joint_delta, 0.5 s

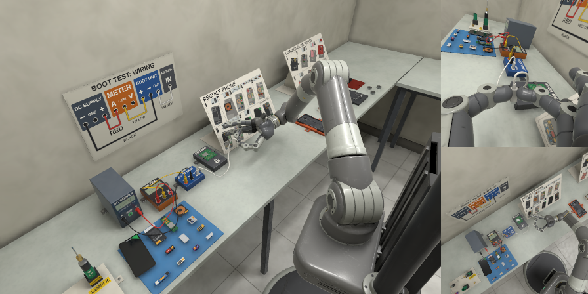R joints 58 52 6 92 28 105 -101, 555 -252 945, 52 82 -25, 85 -48 21, 5, tips 0 -15 159, 30 95 176, 0 13 160, -30 95 176. Torso joints 718. Base. Camera 84 592 1721, 43 -64 -63, -85 -52 -6

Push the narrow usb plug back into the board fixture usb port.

R496447484676758392502495t500518487i500500500m500474482r500500500 B500500500
